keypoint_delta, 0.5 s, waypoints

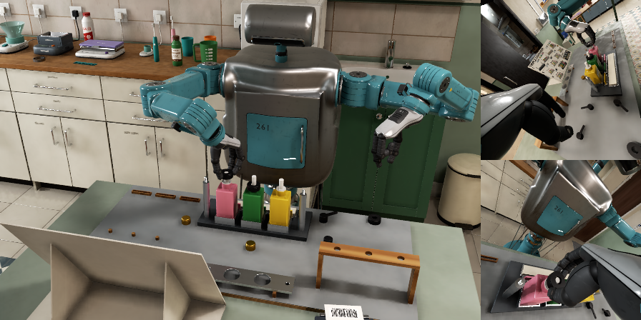R -41 654 1180, -1 100 -1, 70 1 71, 28, tips 15 26 124, 24 69 125, 7 69 125. L 358 579 1103, 0 100 0, 86 0 52, 11, tips 15 -28 124, 15 -65 126, 6 -43 74. Base. Camera 834, 0 46 89, 100 0 0

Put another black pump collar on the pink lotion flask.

R500510501510501509489500488t501513497i499493498m500494498 L500500500497500497504500502t500500500i500500500m500500500
